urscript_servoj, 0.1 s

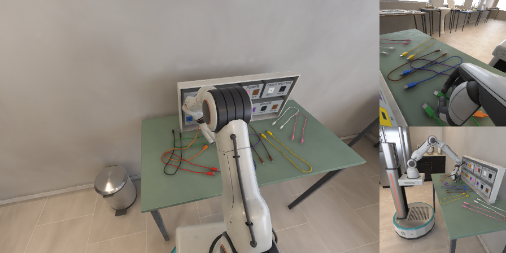R joints -7 39 91 -61 87 158, 638 -97 25, 35 -33 -88, -83 -54 -13, 0, tips 24 51 154, 26 82 157, 9 62 92, -14 58 82, -30 58 75. Torso joints 461. Base. Camera 24 149 731, 71 -7 -70, -10 -100 0
servoj([-0.1256, 0.6885, 1.5869, -1.0582, 1.5234, 2.7493])
rq_move(255)
set_thumb([0.024, 0.051, 0.154])
set_index([0.026, 0.082, 0.157])
set_middle([0.009, 0.062, 0.092])
set_ring([-0.014, 0.058, 0.082])
set_little([-0.030, 0.058, 0.075])
set_torso([0.461])
set_base([0.000, 0.000, 0.0000])

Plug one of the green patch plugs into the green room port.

servoj([-0.1268, 0.6524, 1.5824, -1.0694, 1.5679, 2.7094])
set_thumb([0.026, 0.064, 0.148])
set_index([0.029, 0.067, 0.148])
set_middle([0.009, 0.063, 0.090])
set_ring([-0.014, 0.059, 0.080])
set_little([-0.030, 0.059, 0.073])
set_base([0.000, 0.000, 0.0001])
